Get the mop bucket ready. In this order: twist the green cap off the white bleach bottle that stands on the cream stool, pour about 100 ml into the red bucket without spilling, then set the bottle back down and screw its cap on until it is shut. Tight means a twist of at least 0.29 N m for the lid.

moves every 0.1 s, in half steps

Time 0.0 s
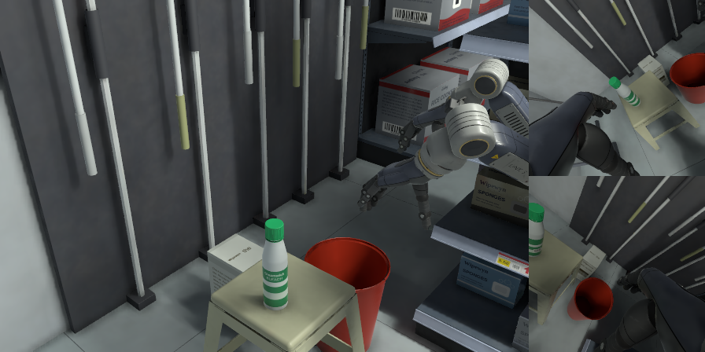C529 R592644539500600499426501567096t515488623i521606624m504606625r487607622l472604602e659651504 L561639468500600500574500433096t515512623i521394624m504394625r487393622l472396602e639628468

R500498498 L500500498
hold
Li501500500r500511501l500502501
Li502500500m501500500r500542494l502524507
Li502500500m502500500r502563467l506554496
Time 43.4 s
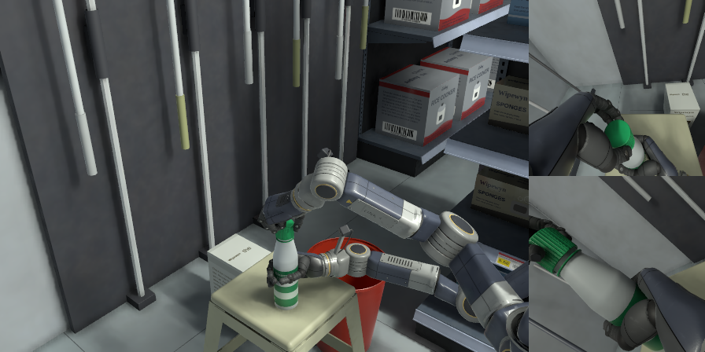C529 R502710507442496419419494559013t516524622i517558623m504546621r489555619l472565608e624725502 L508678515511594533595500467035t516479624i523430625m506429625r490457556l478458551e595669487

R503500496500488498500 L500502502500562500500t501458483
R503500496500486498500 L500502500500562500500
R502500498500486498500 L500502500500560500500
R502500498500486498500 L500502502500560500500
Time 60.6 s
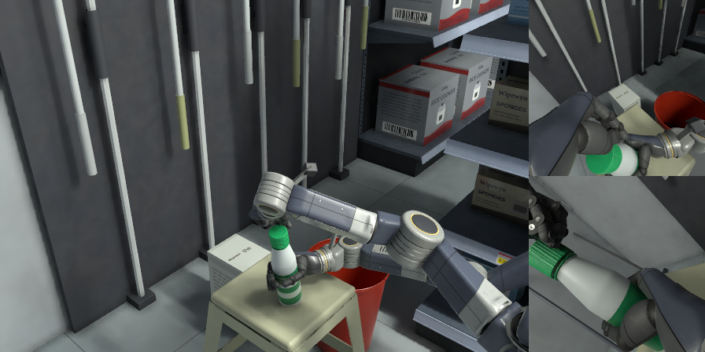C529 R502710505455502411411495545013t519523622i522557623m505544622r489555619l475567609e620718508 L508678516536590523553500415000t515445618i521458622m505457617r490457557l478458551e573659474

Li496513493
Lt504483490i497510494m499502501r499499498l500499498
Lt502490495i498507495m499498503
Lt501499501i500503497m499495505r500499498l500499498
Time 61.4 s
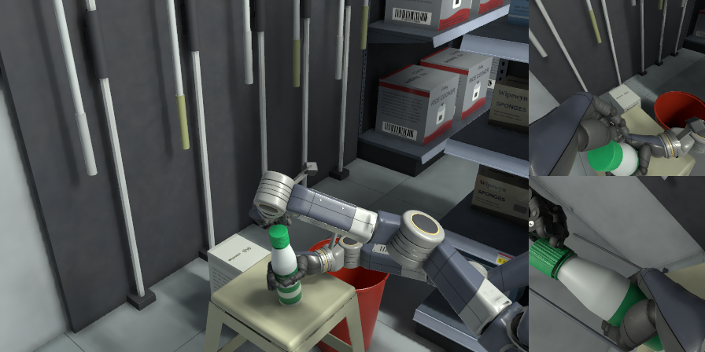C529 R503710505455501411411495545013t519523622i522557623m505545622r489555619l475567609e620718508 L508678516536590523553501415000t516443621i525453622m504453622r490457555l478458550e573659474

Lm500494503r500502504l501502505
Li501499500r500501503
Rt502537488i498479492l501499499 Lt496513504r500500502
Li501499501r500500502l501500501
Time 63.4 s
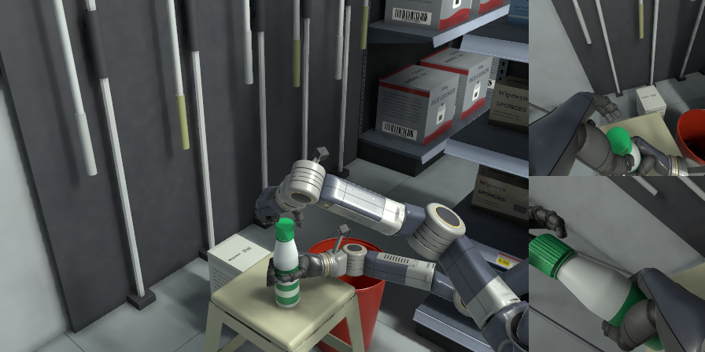C529 R502708507446491416417493555012t519523622i521556622m505545623r489555619l473568609e622722503 L508672515523590536583500445061t515491624i524415626m506415625r490460566l479461560e585660481

R502498500497504504500 L503500496498480500500
R500496502497506504500t503537488i497480492m500497498l503499500 L504498499498474500500
R500496502497508504500i493477490l501500500 L505498497500468502500
R502498500497506504500i495478491m500498499l501500500 L505498497500470502500
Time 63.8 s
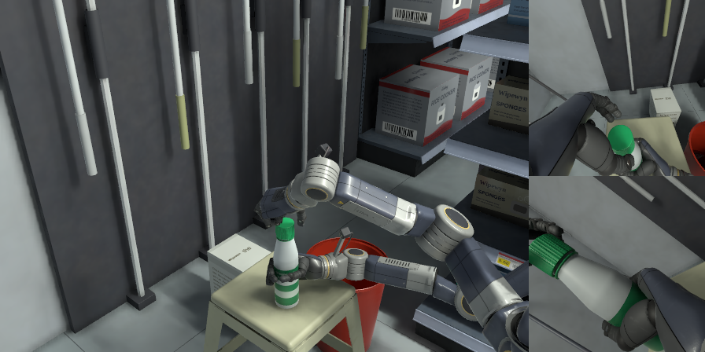C529 R502708507442487419419492559012t518523622i520557623m505544622r489555619l475568609e623723501 L508672514515591539593500463060t515491624i524415626m506415625r490460566l479461560e591663484

Ri500481494l501501500 L503500496500476500500e519512509
R502498500500502502500 L502498498500482500500
Ri498478491l502501500 L502498498500486500500
Ri496476489
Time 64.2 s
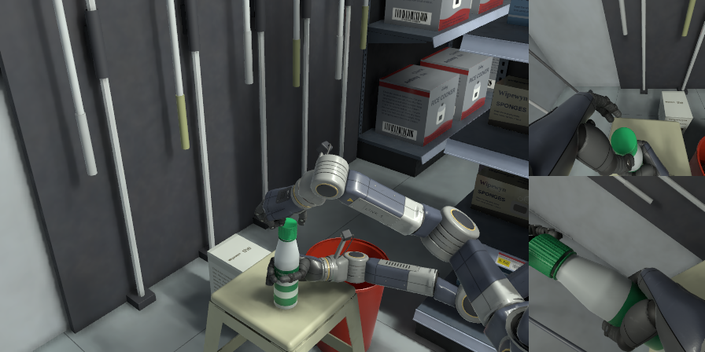C529 R502709507442485420420492560013t518523622i521557623m505545622r489555620l476569609e623724500 L508672514510591541597500476060t515491624i524415626m506415625r490460566l479461560e595665486

L502498500500498500500
Ri500481493l502501500
hold
Ri498480493 L502498498
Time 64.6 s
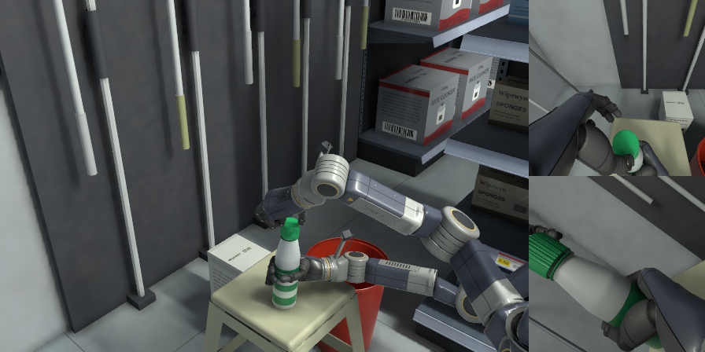C529 R502709507442485420420492560013t519523622i527556623m505545622r489555620l476571609e623724500 L508672514510591541597500476060t515491624i524415626m506415625r490460566l479461560e595665486

Ri493477490l502501500
Ri495477490l503501500
R502494498i501481493 L502498498
hold
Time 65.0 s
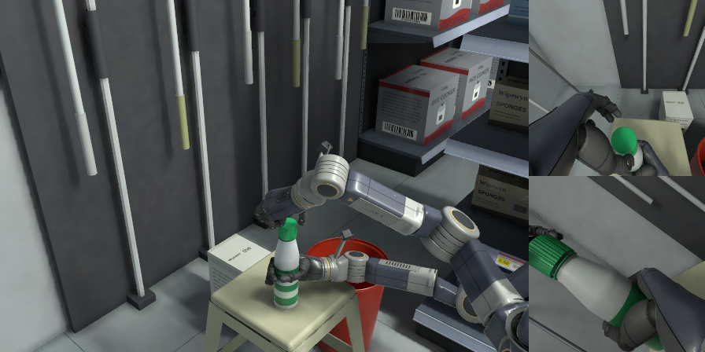C529 R502708507442485420420492560012t518523622i523557623m505545622r489555620l476571609e623724500 L508672514510591541597500476060t515491624i524415626m506415625r490460566l479461560e595665486

Ri498480492l502503499
R502498500i496478491l503503499
hold
Rt505536488i500481494l496502501
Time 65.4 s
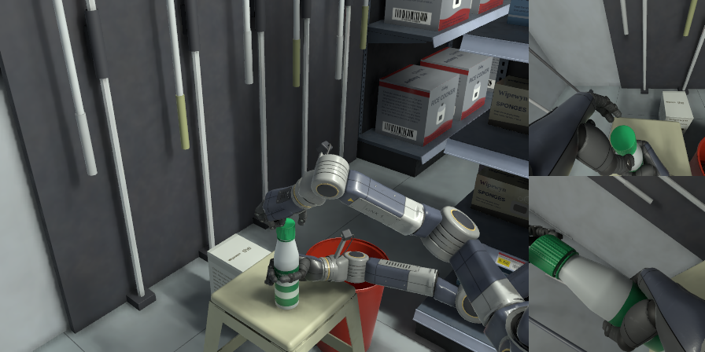C529 R502708507442485420420492560012t518523622i518557623m505545622r489555620l476573609e623724500 L508672514510591541597500476060t515491624i524415626m506415625r490460566l479461560e595665486

Ri501482494m500497499
hold
R502496498500500498500 L502502498t500498500m501501500
R502498498 L502512500t500491500i500503500m500504500r500500499l500499499
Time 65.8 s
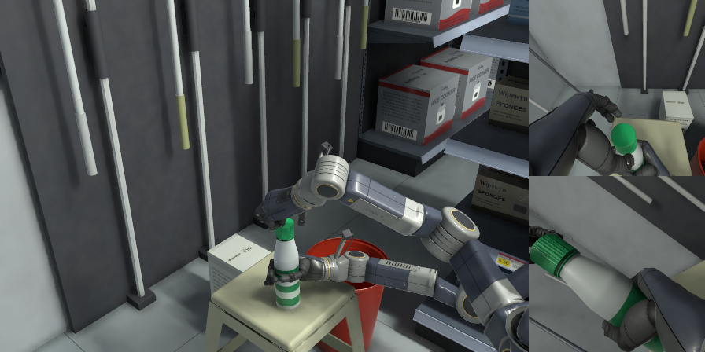C529 R502708507442485420420493560012t518523622i517558623m505544622r489555619l472575610e623724500 L508673514510591541597500476059t515490624i524415626m506416625r490460566l479461560e595665486

R500502498501498496500t504536488i503482494m500498499l500499500 L502520500t500498500i500501500m500501500r500500501l500499500
R500502500499498496500 L502522500t500491499i500505499m500505499r500500499l500500499
R500502500t503536488i502481493 L502520500t500503500i500501500m501500500r500500501l500500501
R502500500500500498500i500479492l500499500 L502516500498500500500m500499500e504504501
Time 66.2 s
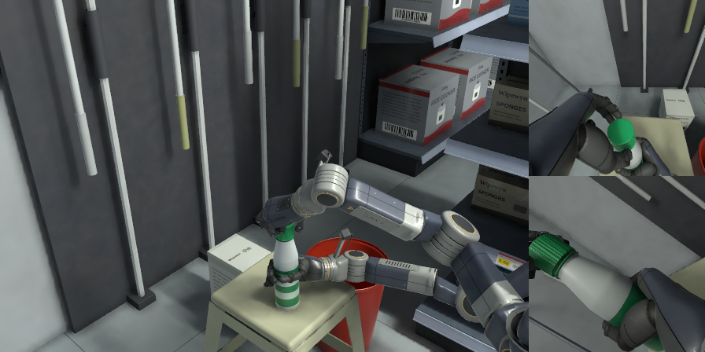C529 R502709507442486420419495559012t518524622i520558623m505545622r489555619l472574610e623724501 L508678514510591541597500476051t515485624i524419625m507419625r490460566l479461559e596668487

R502500500 L502510500
Ri498478491l501498499 L502504500
Ri494477489
hold
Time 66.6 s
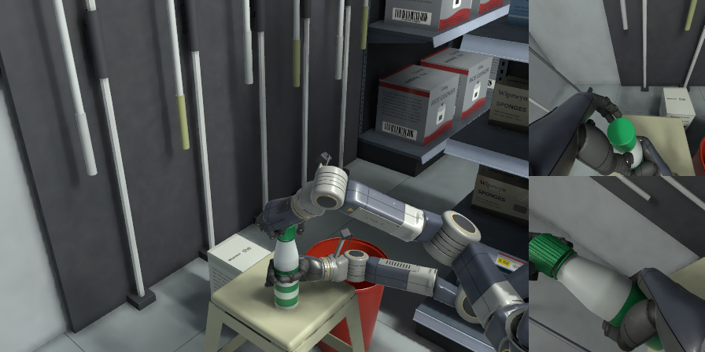C529 R502709507442486420419495559011t518524622i520555622m505545622r489555619l473572609e623724501 L508679514510591541597500476055t515488624i524418626m506417625r490460566l479461560e596668487

Ri499481493m500497498l501498500
Ri500483495
hold
Ri498478491 Lt500496500i500503500m500503500
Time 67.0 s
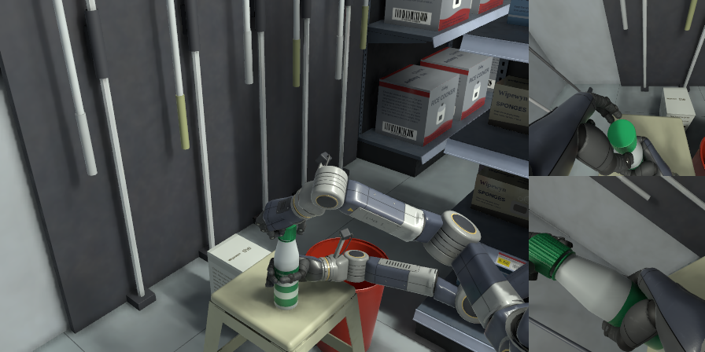C529 R502709507442486420419495559013t518523622i525558624m505544621r489555619l474571609e623724501 L508679514510591540597500476055t515488624i524418626m506417625r490460566l479461560e596668487

Ri495475489m500498499 Lt500495500i500505500m500505500
Ri497477490 Lt500495500i500505500
Rt504536488i499480492 Lt500496500i500505500m500505500
Lt500496500i500506500m500505500
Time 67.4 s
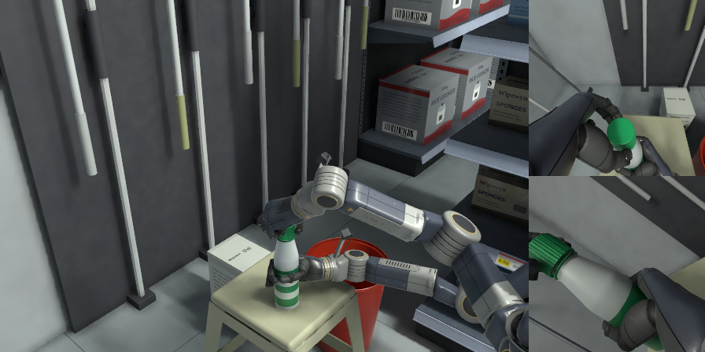C529 R502709507442486420419495559012t518523622i522556623m505544621r489555619l474570609e623724501 L508679514510591540597500476044t515483625i524425626m506424625r490460566l479461560e596668487

Lt500496500i500506500m500505500
Ri496478491l501499500 Lt500501500i500506500m500505500
Li500503500m500504500
Li500501499m500505500
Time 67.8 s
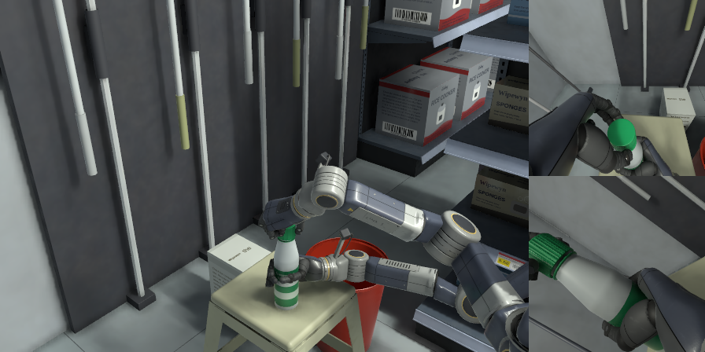C529 R502709507442486420419495559012t518523622i521556623m505544621r489555619l474570609e623724501 L508679514510591541597500476040t515484625i524428626m506429625r490460566l479461560e596668487

Ri498480492l501500500 Lm500505500
Lt500493499i499505499m500502499r500500499
Lt501477496i499513498m500508497r500500497l500500498
Ri496478490 Lt502471493i498514497m500510496l501500497
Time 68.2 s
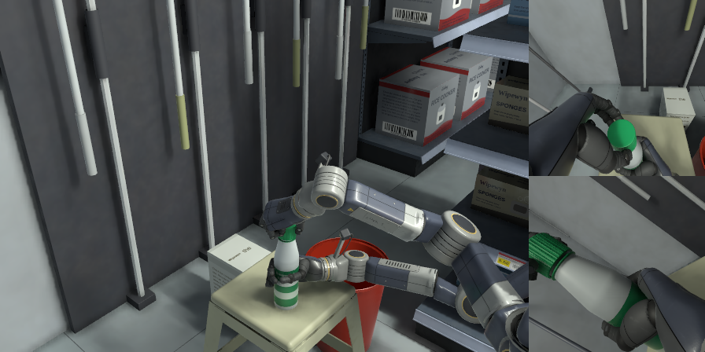C529 R502709507442486420419495559012t519523622i524556623m505544621r489555619l475571609e623724501 L508679514510591540597500476036t515483625i524431625m506432625r490460565l479461559e596668487

L500498498500508500500t503470492i498514496m500511496r500500497
L500498500500516500500t503469491i498516495m500512495r500500497l501500497
Ri500482494 L500498500500520500500t502466489i498519494m499514494r500500497
Ri500483495 L500496500502522500500t501463487i497522493m499516493r500500497l500500498
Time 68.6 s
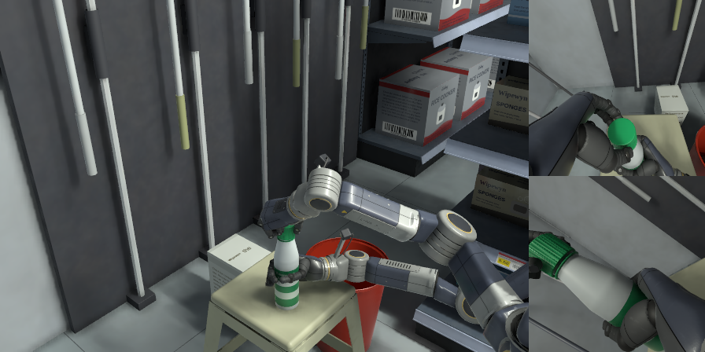C529 R502709507442486420420494559012t517523622i517556623m505544621r489555619l474571609e623725501 L508679514515591539594500465035t518481624i524429625m505432624r490460561l479460555e594667486

Rt505536488i502484495 L502496500502524500500t501460485i497523493m500518493r500500497l500500498
L502498500500522500500t500460485i497524492l500500498
Ri501479492l500501500 L502496500500516500500r500499498l500499498
Ri498477490 Lm500516493l500499498
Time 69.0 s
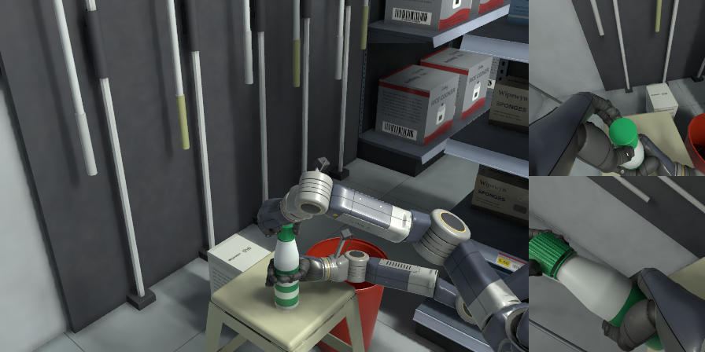C529 R502709507441486420420495560012t518524622i520557623m505544621r489555619l474571609e623725500 L507679514519591537589500454035t520481625i523430625m506433624r491460558l479460553e590665484

L504496501
Ri501481493 Lt496460484r499499499l500499499
hold
Ri497479491
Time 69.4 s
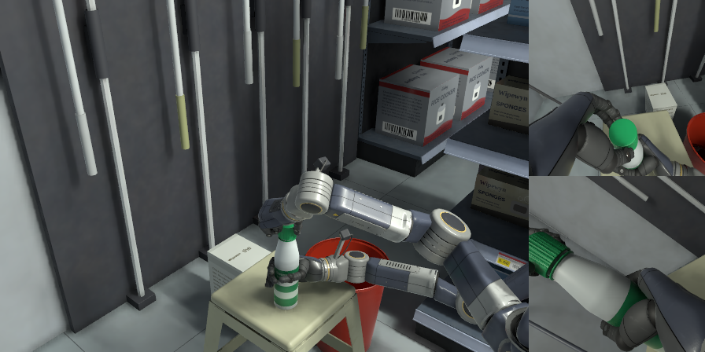C529 R501710508441486420420496560012t521523622i528556623m505544621r489555619l474572609e623725501 L508679514519591537589500454035t519482625i523431625m506433624r490459557l478459552e590665484

Ri491475488m499499500l501499500 Lt497458484i499521493m500514494r500499499l500499499
Ri494476489
R503498496502492500500i498481492m500497498 L504496503500508500500t496459484m500515494r500499499
R503498496500488500500i499482494m501494496 L504494503500516500500
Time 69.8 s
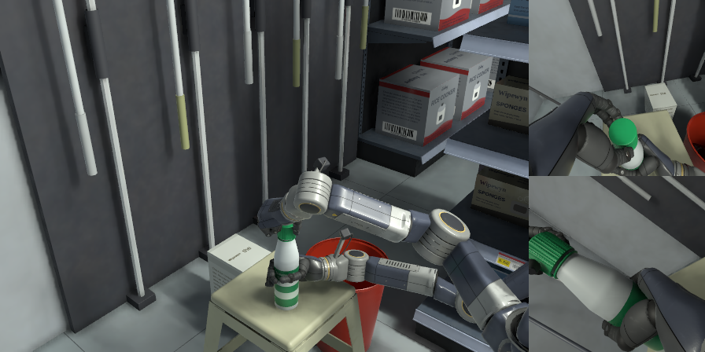C529 R502709507443486419419494558011t519524622i520555622m505544621r489554619l475571609e623724501 L508679514520591537587501451035t519481624i524430625m505433624r490458556l478458551e589665484

R502500498500488498500 L504494503500514500500
R503500496500492498500i501483494m501496498 Lt495459485i497522493r500499500
Rt505536488m501496498l498499500
Ri500480492
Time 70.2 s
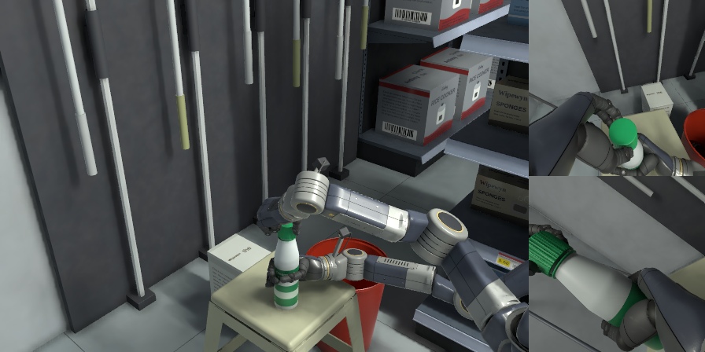C529 R502709507445486418417495556011t520523622i525556623m505542620r488554619l473571609e622723502 L508679514521591536586501449035t518481624i524430625m505433624r490457556l478458551e588665484

Ri496477490m501498499l499499500 Lt494460485
Rm500500501l501498500
Ri497479491m500502502l502498500 L502496500500504498500
R502500498t503536488i500482493m499502502
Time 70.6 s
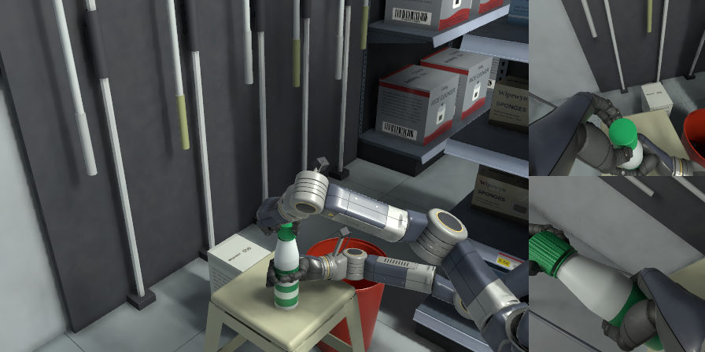C529 R502709507445486418417495556011t519524622i520555622m505545622r489554619l474569609e622723502 L508679514522591536586500448034t517481624i524430625m505433624r490457556l478458551e588665483

Rm500498499
Ri500483494m500496497l501500500
Ri503485496m500495497
hold
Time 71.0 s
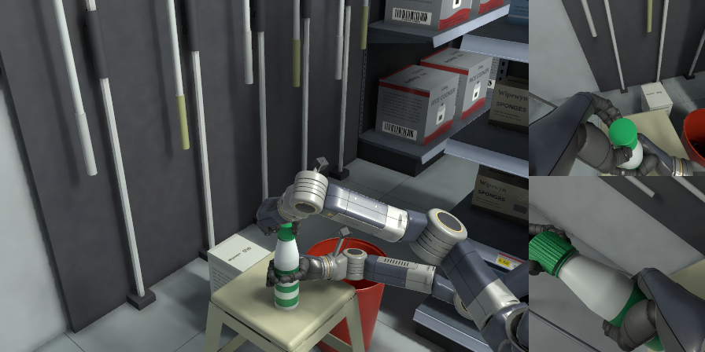C529 R502709507445486418417494556012t518524622i519558624m504543621r489554619l475569609e622723502 L508679514522591536586500449034t516481624i524430625m505433624r490457556l478458551e588665483

Ri502482494 Lt494460485
Ri499478491m501496498l501500500
hold
hold
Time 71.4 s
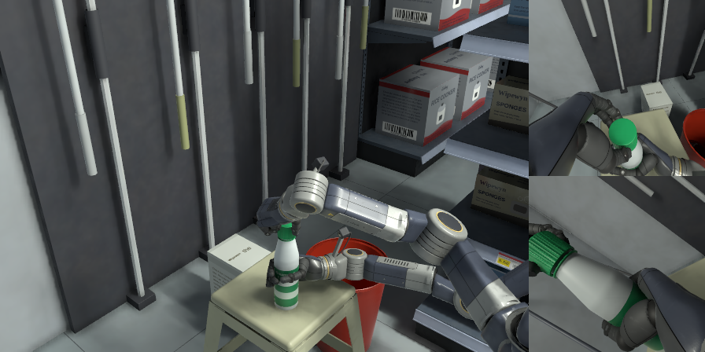C529 R502709507445486418417495556011t519524622i522556623m504543621r488554619l475570609e622723502 L508679514522591536586500449034t515480624i524430625m505432624r490457556l478458551e588665483

hold
Rt502536488i498479491l502500500
hold
hold
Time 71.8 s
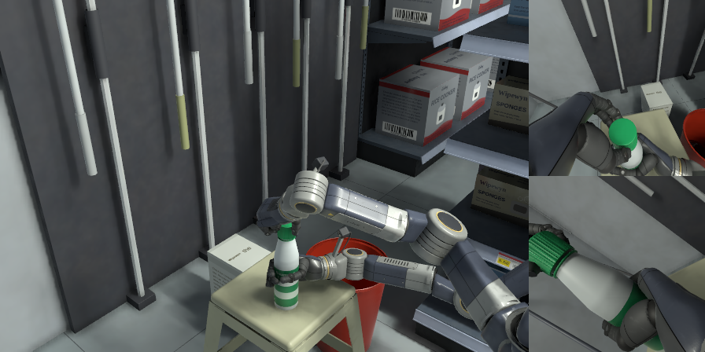C529 R502709507445487418417495556010t519524622i520555622m504543621r488554619l475570609e622723502 L508679514522591536586500449034t515480624i524430625m505432624r490457556l478458551e588665483

Ri499481493l502501500
hold
hold
Ri498479491l502502500
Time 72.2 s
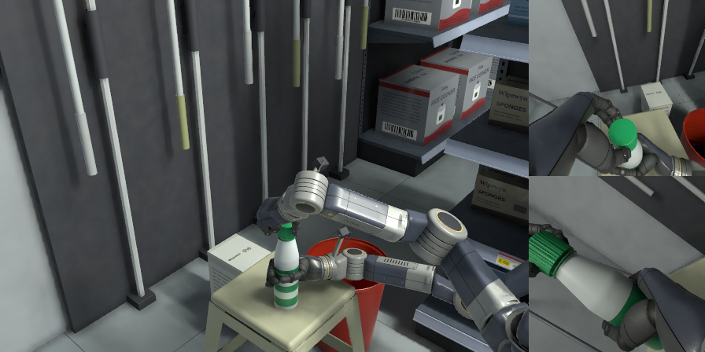C529 R502709507445486418417495556011t519524622i522556623m504543621r489555619l476571609e622723502 L508679514522591536586500449034t514480624i524430625m505432624r490457556l478458551e588665483

hold
hold
Ri501483494l502502499 Lt496461485i497524492m501515494
hold
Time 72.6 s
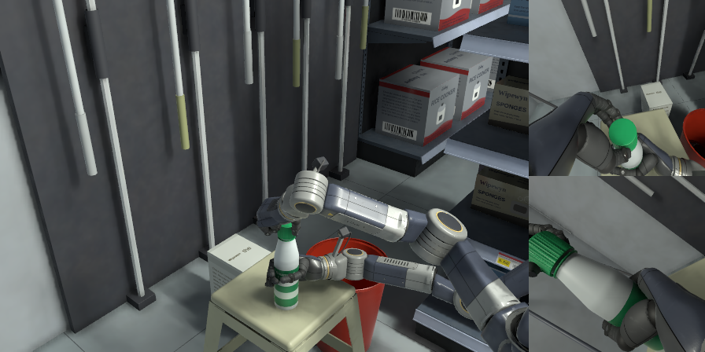C529 R502709507445486418417495556010t519524622i524556623m504543621r489555619l476573609e622723502 L508679514522591536586499448034t514481624i523430625m505433624r490457556l478458551e588665483

Ri499481493m501497499
Ri494477490l503500500 L502496500
Ri496478490m501498499
Ri501482494m500499500
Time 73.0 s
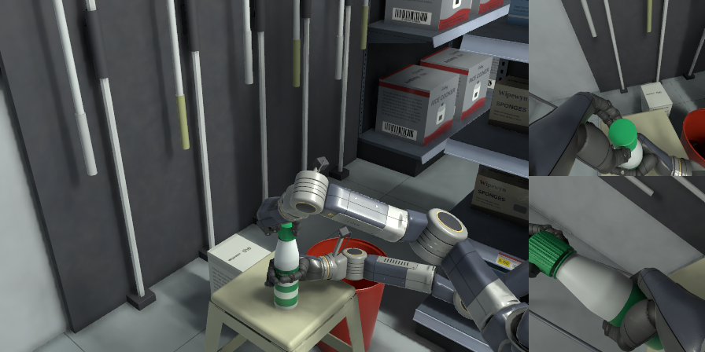C529 R502709507445486417417495556010t518524622i522555622m505543621r489554619l476573609e622723502 L508679515522591536586500448034t514481624i523430625m505433624r490457556l478458551e588665483

Ri499482493m500500501l502501500
Ri496480492m500501501
Ri493477489m500498499l503501500
hold
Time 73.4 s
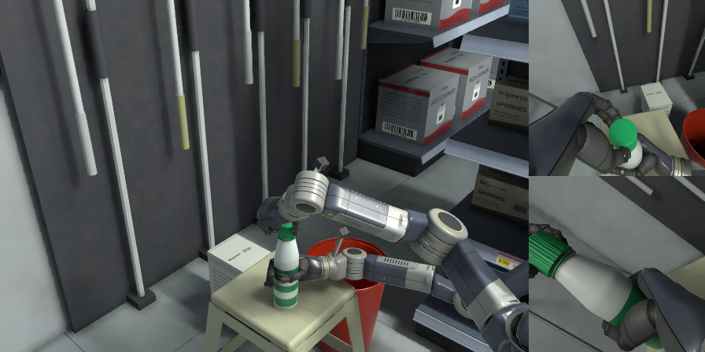C529 R502709507445487417417495556011t519524622i522555622m504545622r489554619l476575609e622723503 L508679515522591536586500448034t514481624i523430625m505433624r490457556l478458551e588665483

Ri497480492m500497498l503501499
Rt501520495i499490497m500498499l501500500 Lt497477494i499513496m501508497
Rt500502500i501499500m500501500l500499500 Lt500498500i500501500m500501500
Rt500499500i501501500m500502501r500501500l500501500 Lt500501500i500499500m500499500
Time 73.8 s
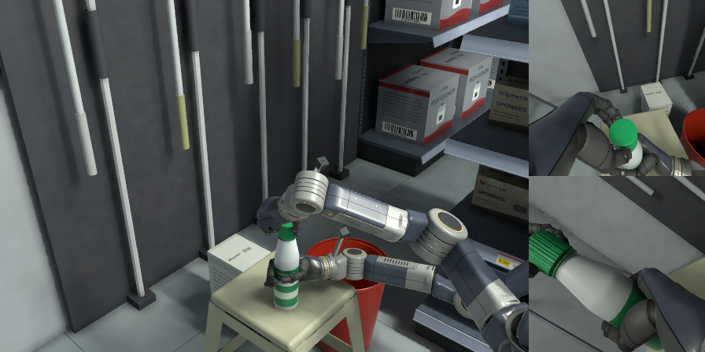C529 R502709507446486417417495555016t519520622i522558623m504546622r489554619l475575609e622723503 L508679515522591536585500448037t515483625i523429626m505433624r490457556l478458551e588664483

Rt500499500i501501500m500503501r500503500l501502500 Lt499502500i500498500m500497500
Rt500500499i500501500m500504500r500505500l501502500 Lt499502499i500497500m500495500
Rt499497501i500506501m500511501r500509501l500508501 Lt500505499i500493500m500492500r500501502l500501501
Rt497487502i500519502m500535503r500520502l499518497 Lt501511500i500486500m500485501r500503503l500501503
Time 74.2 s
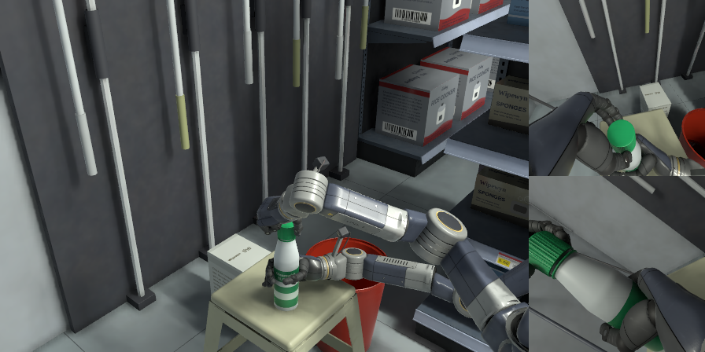C529 R502709507446487417416495554030t519515622i522564624m504555624r489562620l475583610e622722503 L508679515522591536585500447048t514487624i523423626m505425625r490458557l478458551e587664483

Rt496477502i499532501m500533502r499525502l498525492 Lt501517500i500479500m501479501r500502506l500501504
Rt496470498i498535500m500530501r499529501l498523489 Lt501517500i500480500m501479500r500500504l501502506
R502498500t497476495i499524499m500527499r499527501l498511495 Lr500500503
Ri499510499m500521499r500521500l499502499 Lt500505500r500500502l500500502
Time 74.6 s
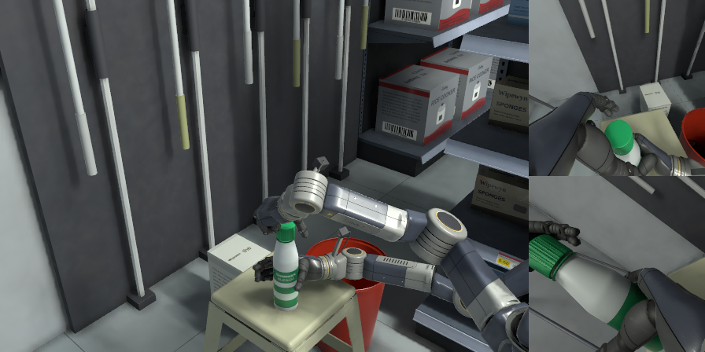C529 R502709507446487417416495555096t514483621i521603625m504598626r488599623l472607600e622722503 L508679515522591536585500447089t515506624i523401626m506402625r490459562l478461558e587664483

Rt500496498i500504499m500513499r500512499l499498502 Lm500498500r500500502l500500502
Rt501501501 Lr500500502
Rt502504502 Li501500500r500500502
Rt501505502
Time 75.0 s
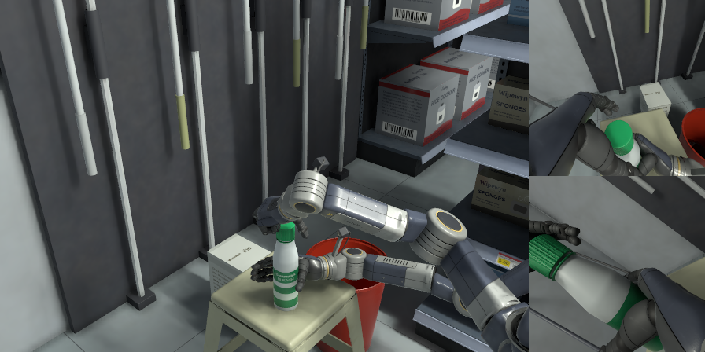C529 R502709507446487417416495555096t515484621i521605624m504606625r488607622l472605602e622722503 L508679515522591536585500447090t515506624i524400626m506401625r490459565l478461559e587664483

Rt500505502 Lr500500501
hold
Rt500502501
Rt500502501
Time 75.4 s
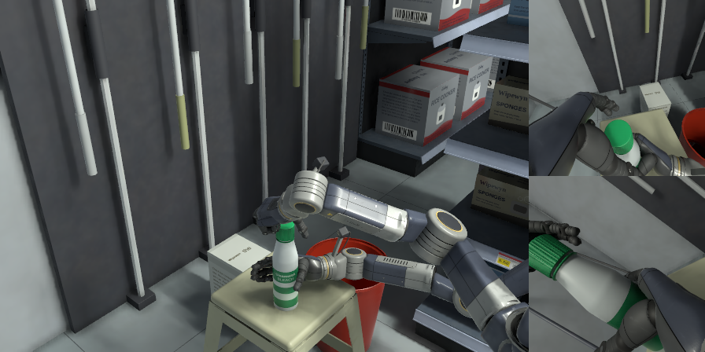C529 R502709507446487417416495555096t515487623i521605624m504606625r488607622l472605602e622722503 L508679515522591536585500447090t515506624i524400626m506401625r490459565l478460559e587664483

hold
hold
hold
R505500505 L500494498500498500500
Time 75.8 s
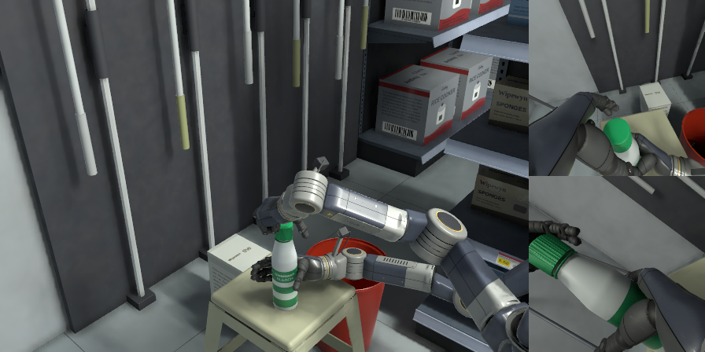C529 R502709507446487417416495555096t515488623i521605624m504606625r488607622l472605602e622722503 L508679515522591536585500447090t515506624i524400626m506401625r490459565l478460559e587664483

R512502514 L501486496500494500500
R520502526500500498500 L501474492500490500500
R526504537503500496500 L500462490500486502500
R534506551503500496500t500499500 L500456488500484500500e507480497
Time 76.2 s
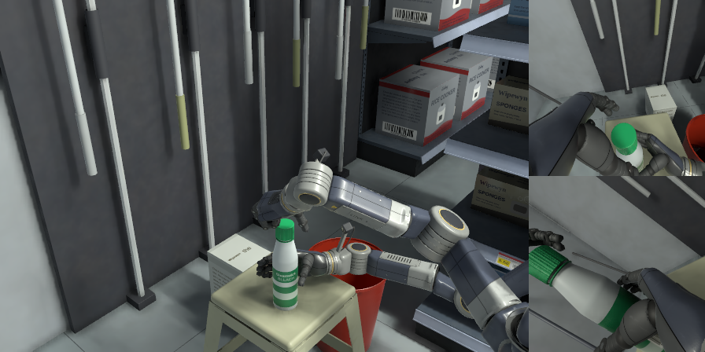C529 R506711514446489417416496555096t515488623i521605624m504606625r488607622l472605602e624725505 L507673513519591537589500455090t515506624i524400626m506401625r490459566l478460559e588663483

R542508562503500494500 L500456488500482500500e505478497
R545508569503498494500 L500454488500482500500e501484496
R546506571503498494500 L498456489500482500500
R543502567503500494500 L498456487500482500500e493496495
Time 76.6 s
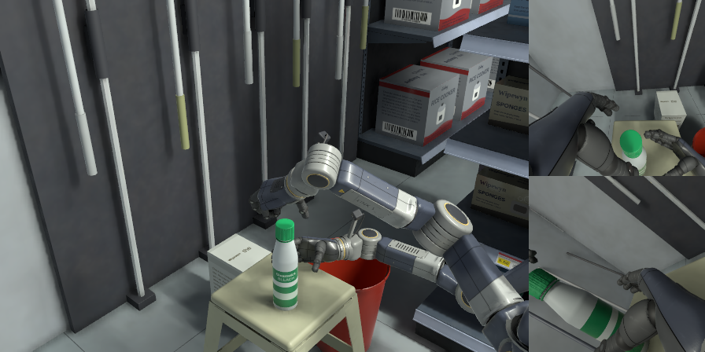C529 R516713529446493416416499554096t515488623i521605624m504606625r488607622l472605602e628727512 L507663511514591540595500468090t515506624i524400626m506401625r490459566l478460559e589658482

R534502551503500494500 L500454488502482500500e491496494
R523500530503500496500 L500458488502484500500e491496494
R510498512 L500468490500486500500e489498496
R504498503 L501480494500492500500e491500496
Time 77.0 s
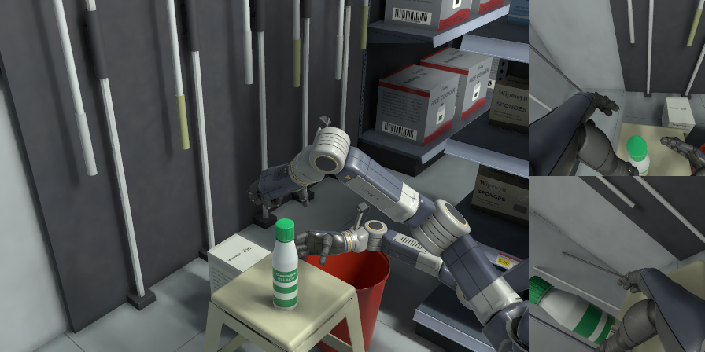C529 R520713535446495416416500554096t515488623i521605624m504606625r488607622l472605602e630728516 L506655508509591541598500479090t515506624i524400626m506401625r490459566l478460559e587657481

L500492498
hold
hold
hold
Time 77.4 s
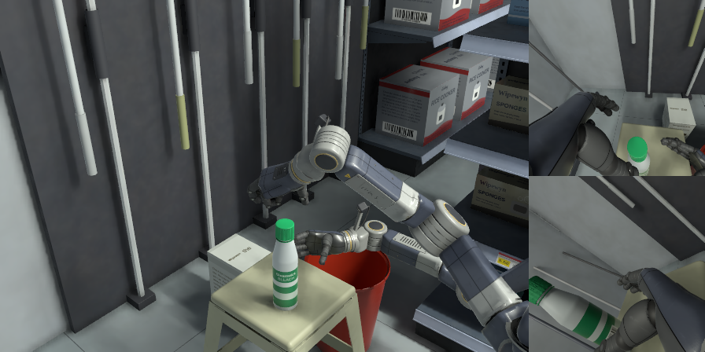C529 R520713535446495416416500554096t515488623i521605624m504606625r488607622l472605602e630728516 L506655508509590542598500479090t515506624i524400626m506401625r490459566l478460559e586657481

hold
hold
hold
L502498498
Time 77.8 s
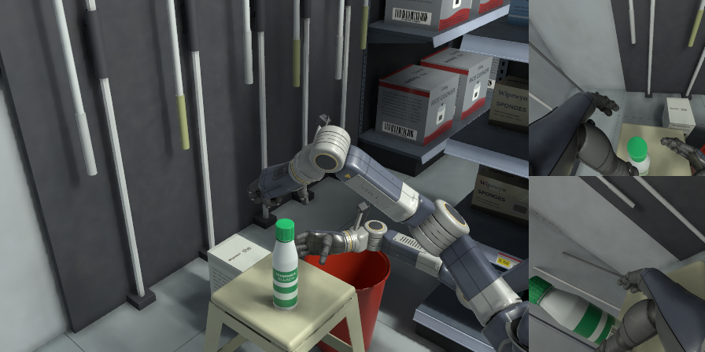C529 R520713535446495416416500554096t515488623i521605624m504606625r488607622l472605602e630728516 L506655508509590542598500479090t515506624i524400626m506401625r490459566l478460559e587657481

hold
hold
hold
hold
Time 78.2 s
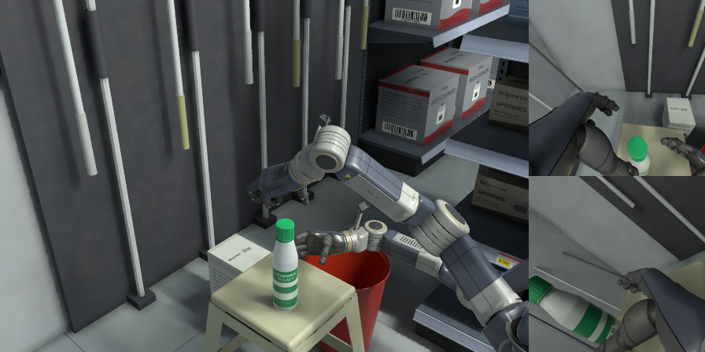C529 R520713535446495416416500554096t515488623i521605624m504606625r488607622l472605602e630728516 L506655508509590542598500479090t515506624i524400626m506401625r490459566l478460559e587657481

hold
hold
hold
hold
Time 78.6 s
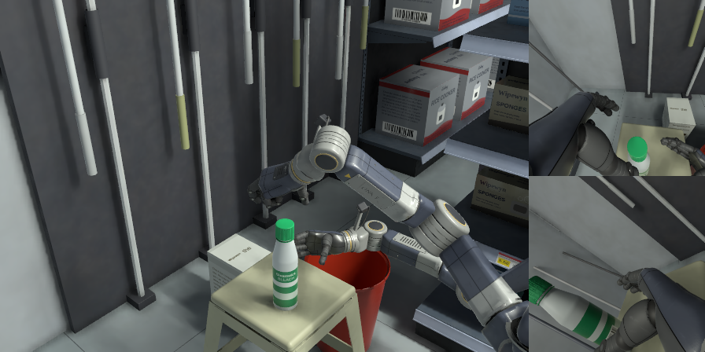C529 R520713535446495416416500554096t515488623i521605624m504606625r488607622l472605602e630728516 L506655508509590542598500479090t515506624i524400626m506401625r490459566l478460559e587657481

hold
hold
hold
hold
